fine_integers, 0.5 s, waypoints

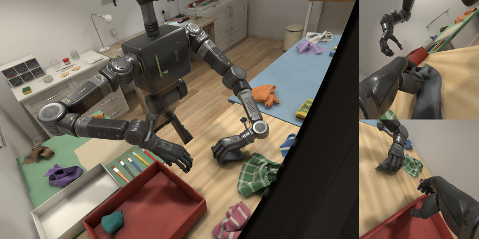R 395 -296 968, 6 4 -100, 82 57 7, 60, tips 15 10 125, 21 85 126, 4 84 126, -13 85 122, -28 87 110. L 418 -88 837, -28 -47 -84, 42 72 -55, 8, tips 16 -38 122, 21 -61 125, 4 -61 125, -13 -58 122, -28 -60 109. Base. Camera 843 -561 1619, -63 44 -64, 68 72 -17
39526,-29632,96759,14395,27544,950,5971,1469,966,12458,2117,8452,12590,351,8420,12550,-1254,8472,12174,-2769,8715,10951,41754,-8825,83744,-7446,-27719,8292,773,1613,-3849,12190,2075,-6095,12473,437,-6149,12505,-1278,-5822,12192,-2772,-5985,10945,0,0,0

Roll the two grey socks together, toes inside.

39529,-29639,96756,14394,27543,956,5968,1480,1029,12456,2114,8472,12590,354,8440,12553,-1249,8402,12176,-2758,8713,10952,41804,-8730,83960,-7516,-26735,9911,0,1609,-4489,11993,2075,-5495,12273,445,-5930,12434,-1278,-5760,12109,-2766,-5953,10945,-11,3,-2
